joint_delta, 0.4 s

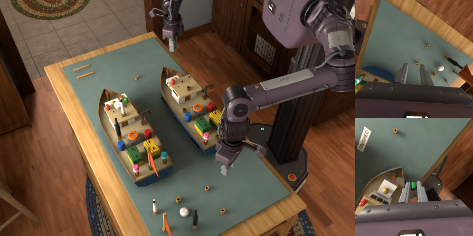R joints 112 33 -119 98 -71 16 11, 500 -160 193, 0 0 -100, -61 -80 0, 15. L joints 114 61 -127 77 -76 14 51, 506 470 175, 0 0 -100, 80 61 0, 30. Torso joints 823. Base. Camera 839 1037 1135, -19 -64 -75, -96 30 -1

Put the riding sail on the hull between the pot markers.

R500500500499500500499494 L500499500500500500501500 B498601385
